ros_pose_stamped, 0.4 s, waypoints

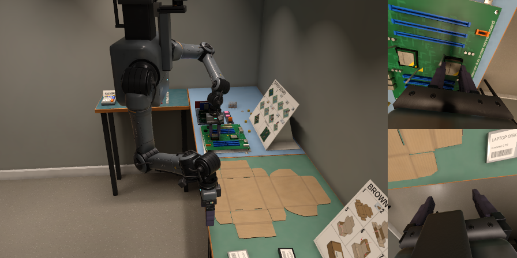R 313 -448 97, 0 0 -100, 24 -97 0, 94. L 306 272 49, 0 0 -100, -99 -17 -1, 33. Base. Camera 372 -1369 897, -10 89 -45, 99 11 -1
right_pose: {position: {x: 0.3132, y: -0.4476, z: 0.0966}, orientation: {x: 0.993, y: 0.121, z: 0.001, w: 0.002}}
right_gripper: {position: 0.0940}
left_pose: {position: {x: 0.3062, y: 0.2724, z: 0.0494}, orientation: {x: -0.764, y: 0.645, z: -0.001, w: 0.002}}
left_gripper: {position: 0.0328}
base: {forward: 0.0000, left: 0.0000, turn_left: 0.000}

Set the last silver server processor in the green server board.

right_pose: {position: {x: 0.3133, y: -0.4475, z: 0.0967}, orientation: {x: 0.993, y: 0.117, z: 0.003, w: 0.000}}
left_pose: {position: {x: 0.3063, y: 0.2725, z: 0.0423}, orientation: {x: -0.765, y: 0.645, z: -0.001, w: 0.002}}
left_gripper: {position: 0.0278}
base: {forward: 0.0003, left: 0.0001, turn_left: 0.000}
